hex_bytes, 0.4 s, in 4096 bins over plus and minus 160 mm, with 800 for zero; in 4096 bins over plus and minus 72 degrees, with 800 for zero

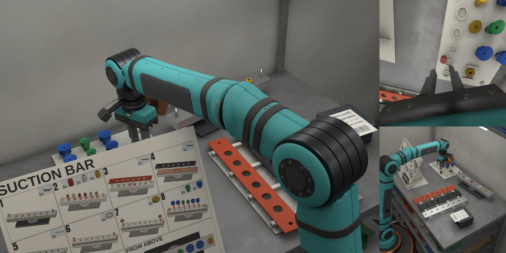R -163 761 978, 5 100 -4, -79 6 61, 31. Base. Camera 849, -3 59 81, 100 4 0

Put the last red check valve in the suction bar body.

81E8118A88047FA80EB8A800800800
